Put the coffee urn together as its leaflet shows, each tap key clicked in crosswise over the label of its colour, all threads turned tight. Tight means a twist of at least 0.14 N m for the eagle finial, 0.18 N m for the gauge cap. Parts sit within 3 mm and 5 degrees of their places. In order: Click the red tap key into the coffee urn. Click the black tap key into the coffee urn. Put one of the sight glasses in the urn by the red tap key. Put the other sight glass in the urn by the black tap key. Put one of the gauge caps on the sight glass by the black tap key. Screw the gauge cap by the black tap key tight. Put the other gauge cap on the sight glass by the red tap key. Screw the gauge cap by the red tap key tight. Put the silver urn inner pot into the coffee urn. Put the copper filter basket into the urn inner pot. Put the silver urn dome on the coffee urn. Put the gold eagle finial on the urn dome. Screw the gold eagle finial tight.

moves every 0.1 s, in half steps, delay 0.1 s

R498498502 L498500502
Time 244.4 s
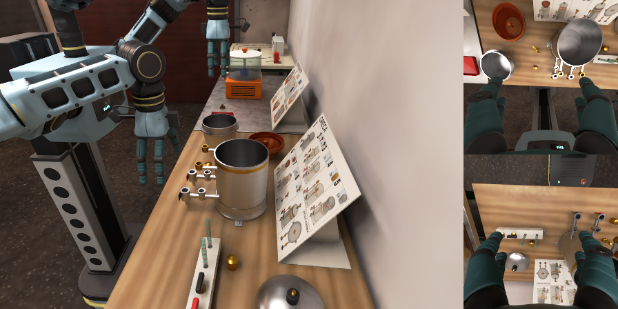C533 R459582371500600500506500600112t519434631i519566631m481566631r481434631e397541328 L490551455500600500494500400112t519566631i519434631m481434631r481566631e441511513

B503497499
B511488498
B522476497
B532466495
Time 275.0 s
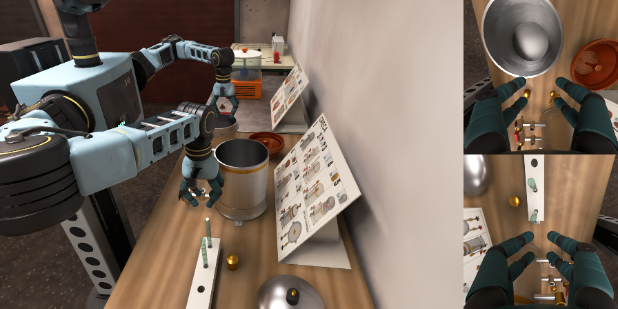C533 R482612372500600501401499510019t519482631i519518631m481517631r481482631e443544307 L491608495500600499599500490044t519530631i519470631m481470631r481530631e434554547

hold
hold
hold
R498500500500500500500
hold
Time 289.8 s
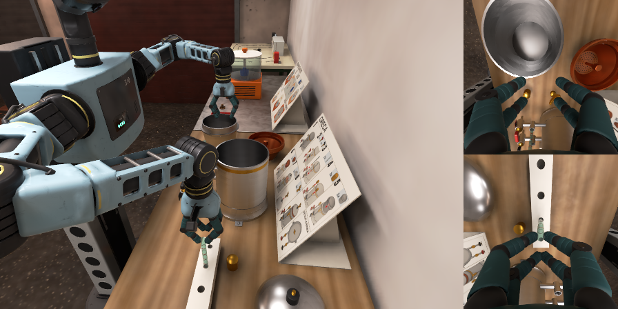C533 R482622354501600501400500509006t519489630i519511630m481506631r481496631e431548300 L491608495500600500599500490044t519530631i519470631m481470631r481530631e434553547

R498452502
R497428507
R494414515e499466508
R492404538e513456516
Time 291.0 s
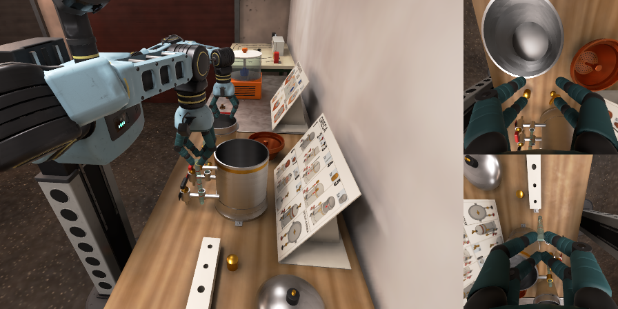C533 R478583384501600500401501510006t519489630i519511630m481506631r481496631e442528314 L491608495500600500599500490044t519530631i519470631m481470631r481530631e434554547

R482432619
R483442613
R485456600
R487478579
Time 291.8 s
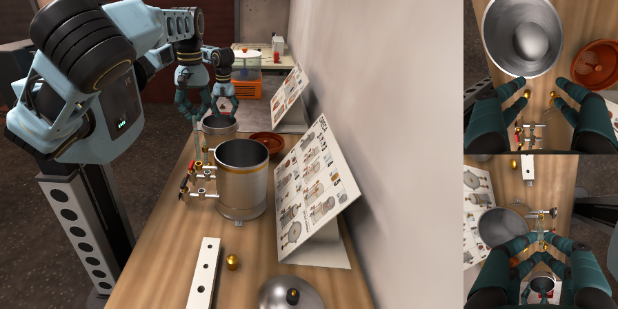C533 R474571413500600499401500510006t519489630i519511630m481506631r481496631e453515339 L491608495500600500599500490044t519530631i519470631m481470631r481530631e434554547

R498500498502500500500
hold
hold
R498512498502500502500
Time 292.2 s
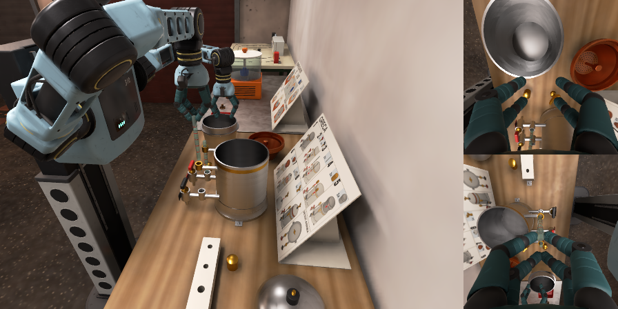C533 R474571413500600500401500510006t519489630i519511630m481506631r481496631e453515339 L491608495500600499599500490044t519530631i519470631m481470631r481530631e434554547

R498524498503500504500
R498532498
R498534498
R498546498
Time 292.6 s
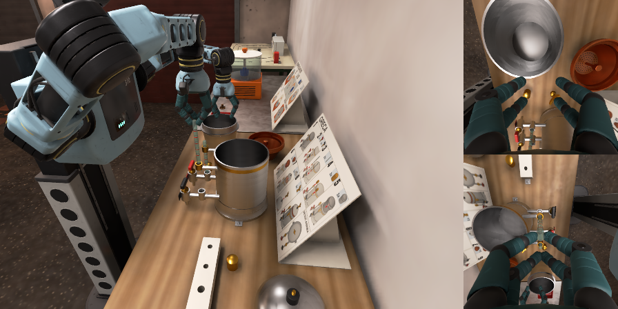C533 R474575413498600501401498510006t519489630i519511630m481506631r481496631e454516339 L491608495500600499599500490044t519530631i519470631m481470631r481530631e434554547

R498562498e513512504
R498578498
R498588498
R498590498
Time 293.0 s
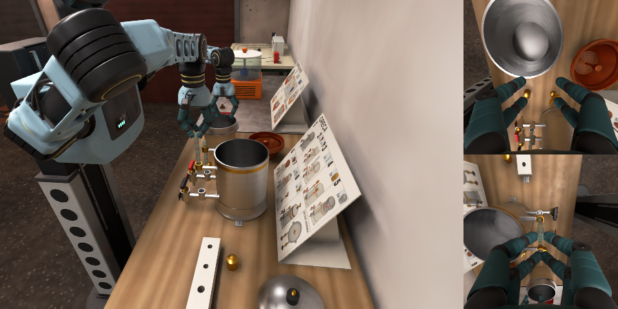C533 R474586413498600501401498510006t519489630i519511630m481506631r481496631e456518339 L491608495500600499599500490044t519530631i519470631m481470631r481530631e434553547

R497584496
R495568497
R495552497
R498538498
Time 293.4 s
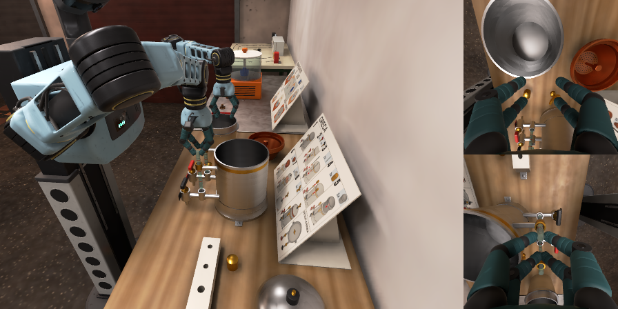C533 R474600413498600501401498510006t519489630i519511630m481506631r481496631e460523340 L491608495500600499599500490044t519530631i519470631m481470631r481530631e434553547

R498530498
R498518498
hold
R498502498
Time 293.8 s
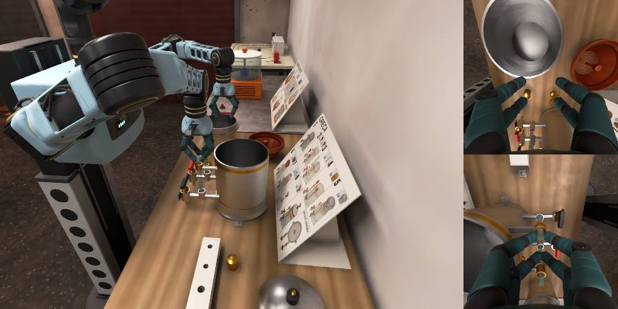C533 R474605413498600501401498510006t519489630i519511630m481506631r481496631e462525341 L491608495500600499599500490044t519530631i519470631m481470631r481530631e434553547

Rt500508497i500485493
hold
hold
R498500498
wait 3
Rt500505498i500491496m500490495r500510495
R500500500t500501499i500498499m500498499r500502499
Rt500498500i500502500m500502500r500498500
Rt500496500i500504500m500504500r500496500
Rt500495500i500504500m500505500r500495500
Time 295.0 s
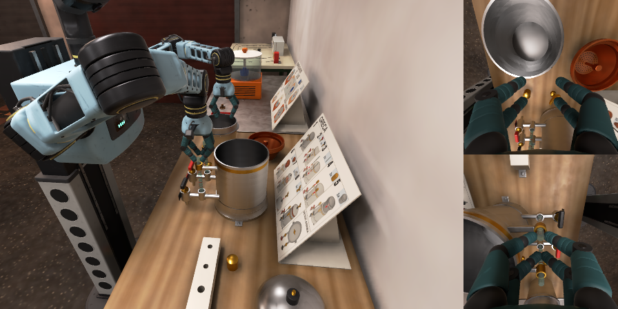C533 R474605413498600501401498510009t519487630i519512630m481508631r481494631e462525341 L491608495500600499599500490044t519530631i519470631m481470631r481530631e434553547

hold
Rt500500501m500507500r500491500
Rt500501501
Rt500501501
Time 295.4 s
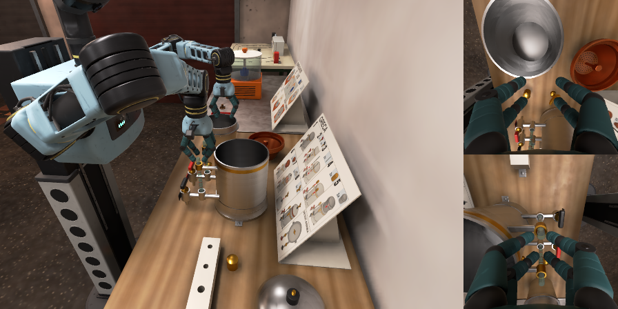C533 R474605413498600501401498510017t519483630i519516631m481513631r481489631e462525341 L491608495500600499599500490044t519530631i519470631m481470631r481530631e434553547

hold
R495500497t500499500
hold
hold
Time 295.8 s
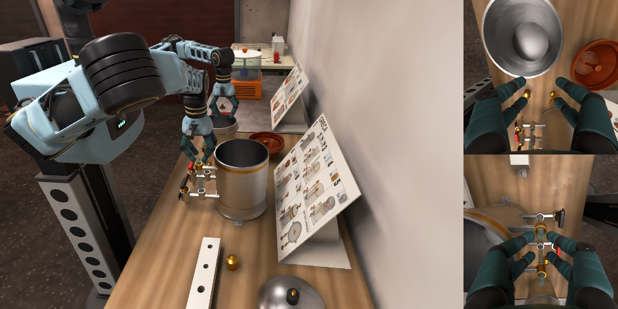C533 R474605413498600501401498510016t519484631i519516631m481517631r481483631e462525341 L491608495500600499599500490044t519530631i519470631m481470631r481530631e434553547

Ri500501501
hold
hold
R497474496500502500500t500488500i500512500m500512500r500488500
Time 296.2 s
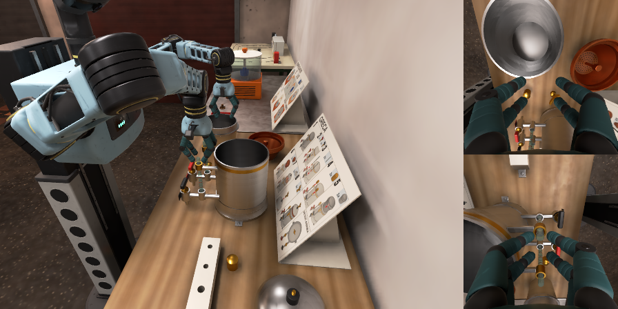C533 R474605413498600501401498510018t519483631i519517631m481517631r481483631e462525341 L491608495500600499599500490044t519530631i519470631m481470631r481530631e434553547

R499452494500506500500t500487500i500513500m500513500r500487500
R506436485500514500500
R511442472500526500500
R525464445500536500500
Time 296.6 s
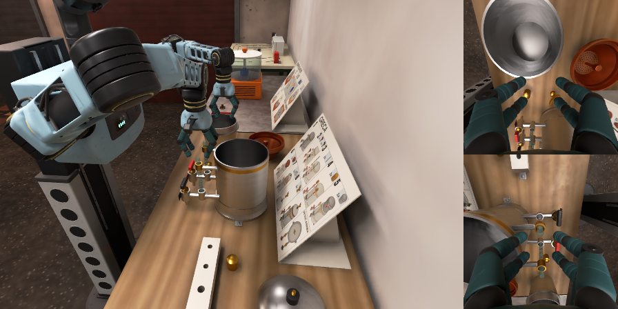C533 R474599412498600501401498514041t519471631i519528632m481528631r481472631e460523340 L491608495500600499599500490044t519530631i519470631m481470631r481530631e434553547

R537490421500546500500
R549522396498556500500
R557546381498564500500
R561566374498572500500
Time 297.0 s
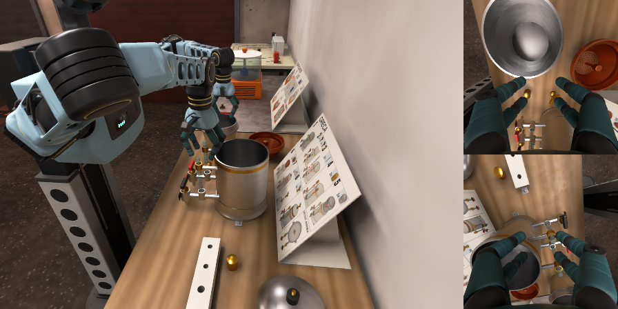C533 R480595401499600502407498538044t519470631i519530631m481530631r481470631e455523330 L491608495500600499599500490044t519530631i519470631m481470631r481530631e434553547

R561578372498574498500e474536442
R559588374498576498500
R558594376496576499500e486556452
R555602383496576499500e492580453
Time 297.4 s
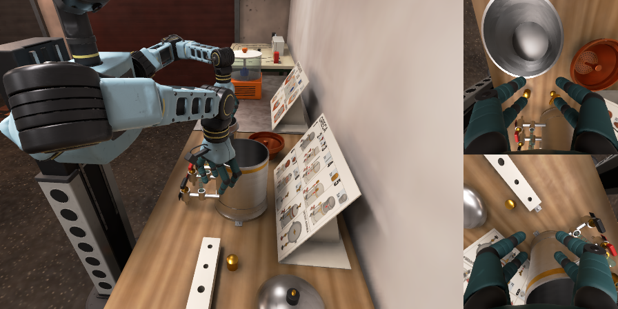C533 R491607380499600502431498572044t519470631i519530631m481530631r481470631e450529319 L491608495500600499599500490044t519530631i519470631m481470631r481530631e434553547

R552608390496574499500e495586460
R543612407498568498500e499582472
R534606427498560498500e503572483
R520590454497548496500e510550496
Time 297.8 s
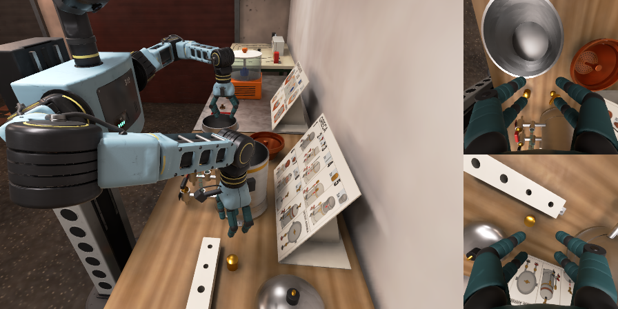C533 R501625361499600501468498595044t519470631i519530631m481530631r481470631e449542312 L491608495500600499599500490044t519530631i519470631m481470631r481530631e434554547

R510570474497536496500
R502544489
R499520496500510498500
hold
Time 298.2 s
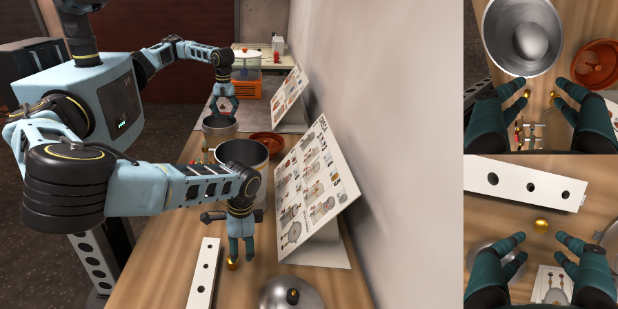C533 R503638355500600500491500600044t519470631i519530631m481530631r481470631e450549312 L491608495500600500599500490044t519530631i519470631m481470631r481530631e434554547

hold
hold
R498512502
R498526502
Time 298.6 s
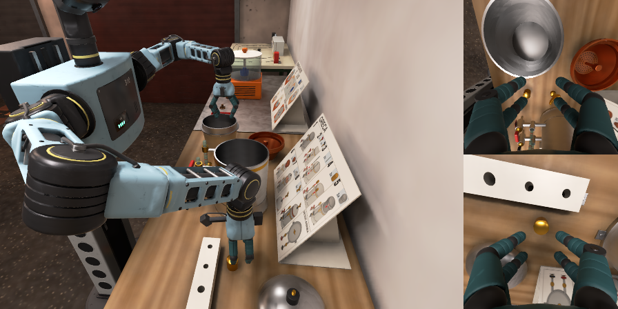C533 R503639355500600500493500600044t519470631i519530631m481530631r481470631e450550312 L491608495500600500599500490044t519530631i519470631m481470631r481530631e434554547

R498540502e509526505
R498546500e509534505
R498542500e507536503
R498534500
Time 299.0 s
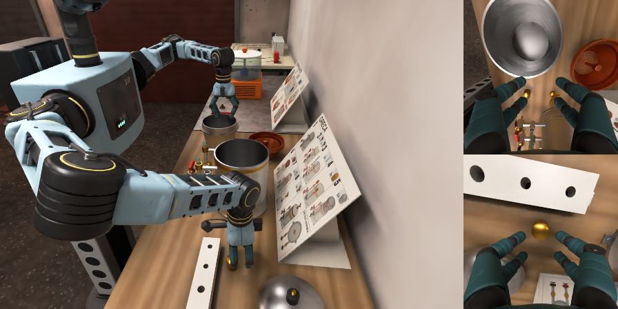C533 R504646356500600500493500600044t519470631i519530631m481530631r481470631e451553312 L491608495500600500599500490044t519530631i519470631m481470631r481530631e434553547

R498520498
R498510500
hold
R498500500
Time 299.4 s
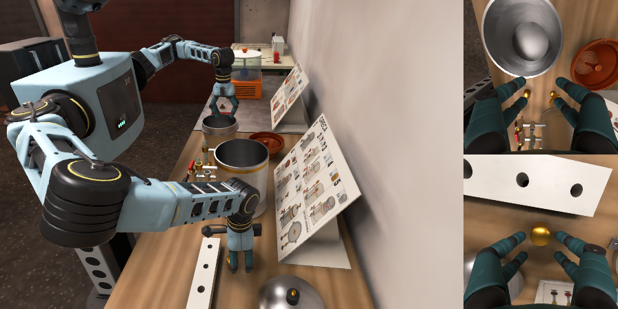C533 R503650356500600500493500600044t519470631i519530631m481530631r481470631e452557313 L491608495500600500599500490044t519530631i519470631m481470631r481530631e434553547

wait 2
Rt500512500i500487500m500488500r500512500
hold
Rt500512500i500487500m500488500r500512500
Rt500502499i500495498m500496498r500504498
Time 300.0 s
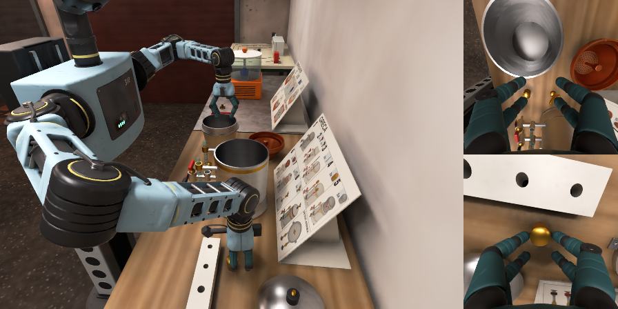C533 R503650356500600500493500600028t519478631i519522632m481523631r481477631e452557313 L491608495500600500599500490044t519530631i519470631m481470631r481530631e434553547

Rt500513494i500477490m500481491r500519491
Rt500525487i500461477m500467480r500534480
Rt500531483i500456469m500463474r500537474
Rt500529484m500474481r500526481
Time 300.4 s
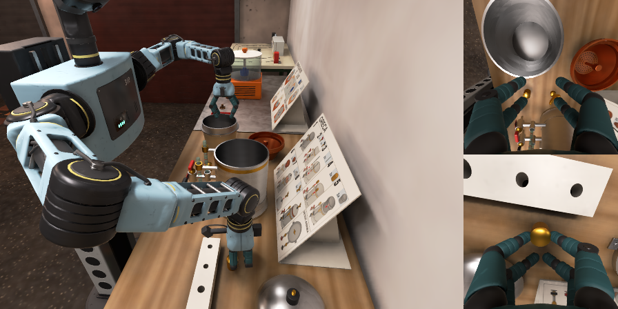C533 R503650356500600500493500600023t519480630i519520631m481506625r481495625e452557313 L491608495500600500599500490044t519530631i519470631m481470631r481530631e434553547

Rt500531484i500454468m500472480r500527480
Ri500454467
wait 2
R498490500498494500500
R498476500498484500500
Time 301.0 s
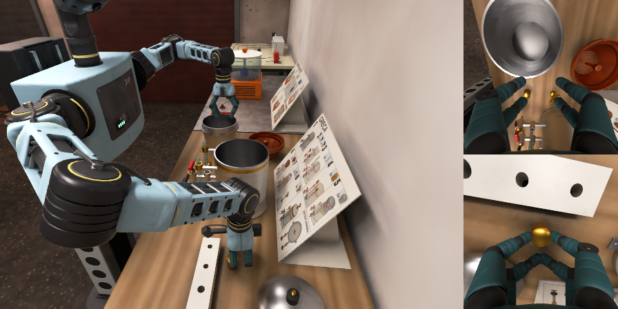C533 R503650356500600500493500600022t519481629i519520631m481505625r481495625e452557313 L491608495500600500599500490044t519530631i519470631m481470631r481530631e434553547

R496462501500466500500
R494456501500442500500
R489450506500416500500
R484446511500394500500
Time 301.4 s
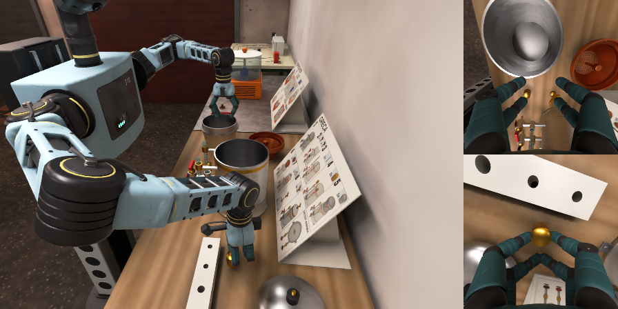C533 R503645356500600500476500597022t519481629i519520631m481505625r481495625e451555312 L491608495500600500599500490044t519530631i519470631m481470631r481530631e434553547

R478442516500380500500e489474494
R475442519500372500500e486472492
R472442523500368500500
R470442525500368500500
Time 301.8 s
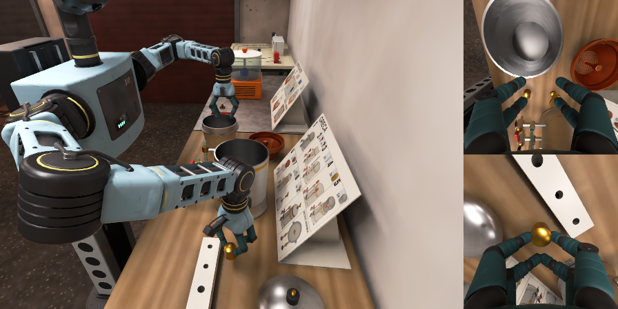C533 R500635358500600500421500562022t519481629i519520631m481505625r481495625e448551310 L491608495500600500599500490044t519530631i519470631m481470631r481530631e434554547

R468444528498368502500
R467446530498368502500
R467448532500368502500e494480499
R467450532500368500500e496478503
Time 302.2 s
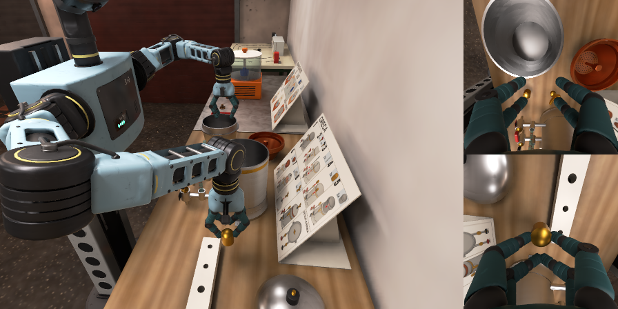C533 R495626363500600500401500488022t519481629i519520631m481505625r481495625e446548309 L491608495500600500599500490044t519530631i519470631m481470631r481530631e434553547

R467450534500368500500
R468452536500366500500
R470452540500366502500
R470454540500368502500
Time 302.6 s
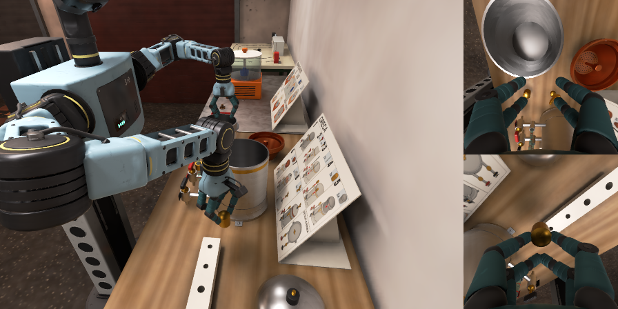C533 R490617369501600500437500422022t519481629i519520631m481505625r481495625e445544309 L491608495500600500599500490044t519530631i519470631m481470631r481530631e434553547

R473454541500368502500e510480512
R473454543500368500500e513478518
R475454545500368500500e515480518
R476454547500368500500e520486523
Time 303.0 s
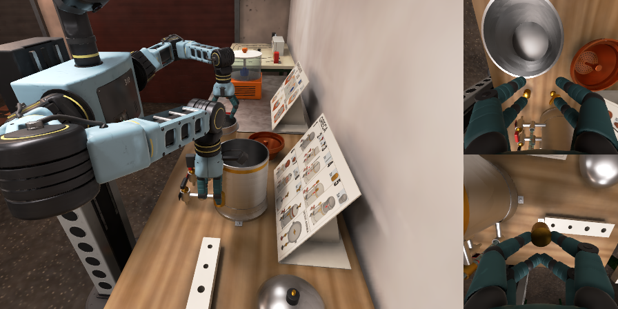C533 R485610376500600499511499401022t519481629i519520631m481505625r481495625e447541311 L491608495500600500599500490044t519530631i519470631m481470631r481530631e434553547

R478456546500368502500e522486525
R480456548500368502500e525488528
R482458550500368502500e525486530
R484458551500368502500e528488532
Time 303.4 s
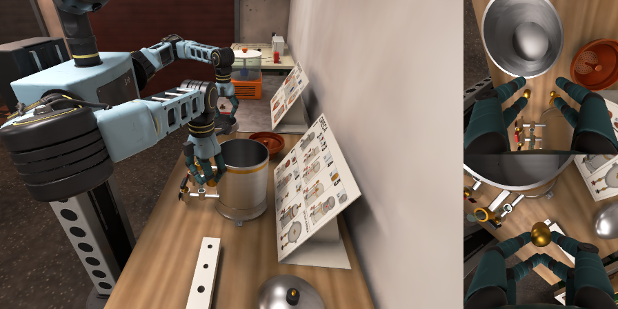C533 R482602384500600499577499437022t519481629i519520631m481505625r481495625e450539315 L491608495500600500599500490044t519530631i519470631m481470631r481530631e434553547

R485460553500368500500e528488534
R487462555500368502500e531492537
R489464557502368502500t500530485i500453466r500528479e531494541
R492468558500368502500
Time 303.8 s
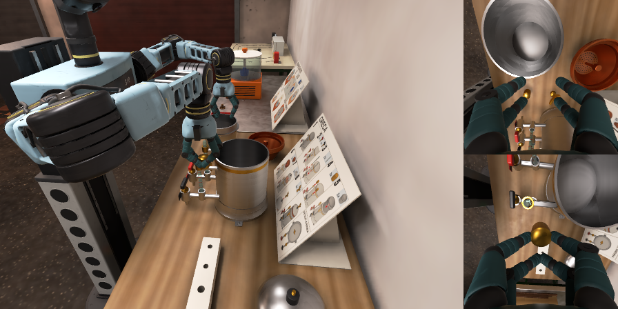C533 R479595393500600499600500509022t519481629i519520631m481505625r481495625e455536321 L491608495500600500599500490044t519530631i519470631m481470631r481530631e434553547

R494478558502372500500
R495492552500384500500
R497504541502402500500
R496512525500424500500
